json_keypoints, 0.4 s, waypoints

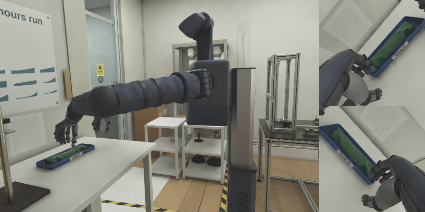R 611 -20 136, 12 -2 -99, 99 13 11, 40, tips 15 19 124, 21 75 125, 4 74 125, -13 75 122, -28 77 109. L 644 198 136, 11 -2 -99, -90 42 -11, 40, tips 14 -19 124, 21 -74 125, 4 -75 126, -13 -75 122, -27 -77 109. Base. Camera 1 976 421, 26 -95 -14, -97 -26 -4
{"right": {"points": [597.0, -17.9, 255.0, 581.1, -23.8, 132.5, 640.6, -16.3, 139.3], "thumb": [14.6, 19.2, 124.2], "index": [20.9, 74.6, 125.4], "middle": [4.2, 74.4, 125.0], "ring": [-13.0, 75.0, 121.9], "little": [-27.8, 77.3, 108.9]}, "left": {"points": [630.1, 199.8, 255.3, 616.4, 210.5, 132.8, 670.8, 185.4, 139.3], "thumb": [14.5, -19.3, 124.2], "index": [21.0, -74.5, 125.2], "middle": [4.1, -74.7, 125.5], "ring": [-12.9, -74.9, 121.7], "little": [-27.5, -77.3, 109.2]}, "base": [0.0, 0.0, 0.000]}

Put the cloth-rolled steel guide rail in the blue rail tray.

{"right": {"points": [599.9, -18.2, 254.5, 583.1, -24.3, 132.1, 642.9, -16.6, 138.5], "thumb": [14.7, 19.2, 124.3], "index": [20.3, 74.6, 125.4], "middle": [3.6, 74.6, 125.5], "ring": [-13.0, 75.2, 121.9]}, "left": {"points": [632.1, 198.7, 254.7, 618.1, 209.3, 132.2, 672.3, 184.1, 138.6], "thumb": [14.4, -19.0, 124.3], "index": [21.1, -75.0, 125.2], "middle": [4.4, -76.3, 124.8], "little": [-27.4, -77.3, 109.1]}, "base": [-0.2, 0.0, 0.001]}
